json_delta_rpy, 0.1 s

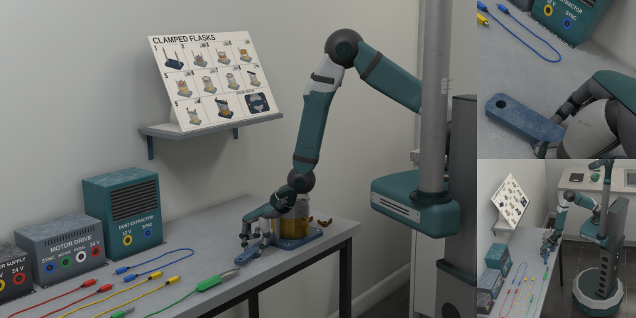R 327 438 20, -15 22 -96, 80 59 2, 14, tips 16 26 124, 15 65 125, 6 45 63. Base. Camera -972 971 615, 91 -35 -23, -37 -93 -4

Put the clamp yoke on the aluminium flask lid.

{"arm": {"grip": 0.00}}
